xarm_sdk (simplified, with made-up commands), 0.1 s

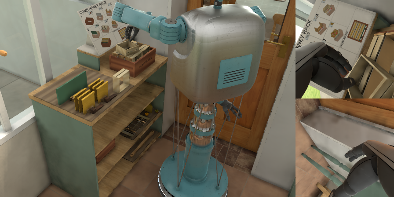R 60 -292 609, -85 -6 -52, 23 -93 -27, 96, tips 15 -12 123, 21 106 124, 4 106 125. L 602 221 1015, 14 32 -94, -97 -15 -20, 16, tips 15 -31 124, 24 -62 125, 6 -62 125. Base. Camera -1067 863 1822, 74 -35 -58, -41 -91 3
right.set_servo_cartesian([60.0, -291.7, 608.5, -152.4, 54.0, 36.9])
right.set_gripper_position(850)
right.move_thumb(15.0, -12.0, 123.1)
right.move_index(21.2, 105.7, 124.2)
right.move_middle(4.1, 106.3, 125.3)
left.set_servo_cartesian([602.0, 220.9, 1014.6, -168.2, 16.5, -77.7])
left.set_gripper_position(142)
left.move_thumb(14.9, -31.2, 124.3)
left.move_index(24.0, -62.1, 125.4)
left.move_middle(6.4, -62.5, 125.4)
base.move(0.0, 0.0, 0.0)

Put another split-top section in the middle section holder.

right.set_servo_cartesian([60.1, -291.8, 608.6, -152.4, 54.0, 36.9])
left.set_servo_cartesian([604.3, 216.3, 1015.1, -165.8, 21.2, -85.0])
left.move_thumb(14.7, -31.0, 124.3)
left.move_index(24.3, -61.9, 124.9)
left.move_middle(6.4, -62.0, 125.4)
base.move(-0.1, 0.1, 0.0)
